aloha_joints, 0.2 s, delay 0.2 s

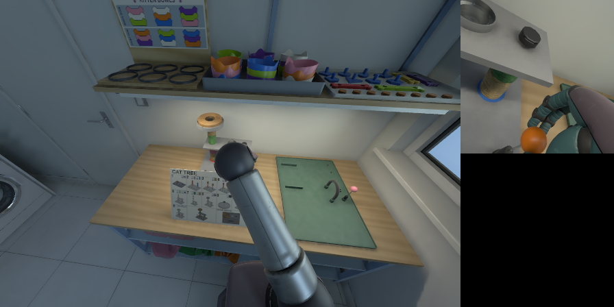R joints -39 56 -32 82 -6 20 56, 678 134 162, 2 1 -100, 90 -43 2, 26, tips 14 27 124, 24 68 125, 6 68 125, -10 43 56, -22 42 51. Torso joints 774. Base. Camera 25 165 864, 72 8 -69, 11 -99 0
[-0.672, 0.980, -0.556, 1.426, -0.102, 0.354, 0.985, 0.27, 0.014, 0.027, 0.124, 0.024, 0.068, 0.125, 0.006, 0.068, 0.125, -0.010, 0.043, 0.056, -0.022, 0.042, 0.051, 0.774, 0.000, 0.000, 0.000]

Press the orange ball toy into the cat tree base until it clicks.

[-0.668, 0.993, -0.552, 1.419, -0.100, 0.352, 0.985, 0.11, 0.017, 0.057, 0.112, 0.022, 0.051, 0.119, 0.005, 0.052, 0.119, -0.010, 0.044, 0.055, -0.021, 0.041, 0.052, 0.774, 0.000, 0.000, 0.000]
